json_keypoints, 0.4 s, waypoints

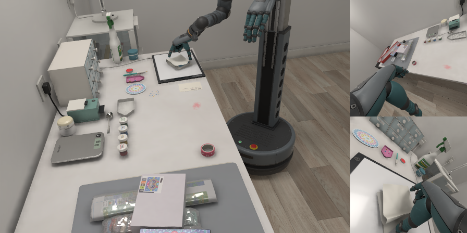R 315 -339 786, -7 -17 -98, 44 -89 12, 68, tips 15 -9 124, 15 103 124, 6 44 74, -10 40 66, -22 39 59. L 478 150 1049, 0 0 -100, -100 0 0, 96, tips 15 12 123, 21 -106 124, 4 -106 125, -13 -107 122, -28 -104 102. Camera 1471 609 1459, -61 -54 -58, -61 78 -9
{"right": {"points": [323.6, -318.8, 904.0, 295.8, -299.7, 780.8, 334.5, -377.9, 791.2], "thumb": [14.9, -9.3, 123.6], "index": [14.9, 103.3, 124.4], "middle": [6.3, 43.7, 74.1], "ring": [-9.6, 39.8, 66.2], "little": [-21.6, 39.1, 59.2]}, "left": {"points": [478.4, 149.7, 1168.9, 420.1, 149.7, 1049.0, 536.1, 149.9, 1048.7], "thumb": [15.1, 12.0, 123.1], "index": [21.1, -105.7, 124.2], "middle": [4.0, -106.2, 125.3], "ring": [-12.5, -106.9, 121.5], "little": [-28.1, -104.4, 102.2]}}

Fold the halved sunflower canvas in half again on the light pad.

{"right": {"points": [322.3, -316.2, 901.4, 297.1, -302.6, 776.8, 334.2, -380.7, 791.7], "thumb": [14.5, -9.4, 123.6], "index": [14.8, 103.1, 124.3], "middle": [6.3, 43.6, 74.1], "ring": [-9.7, 39.8, 66.4], "little": [-21.4, 39.1, 58.7]}, "left": {"points": [478.0, 149.8, 1169.0, 419.7, 149.7, 1049.2, 535.7, 149.9, 1048.9]}}
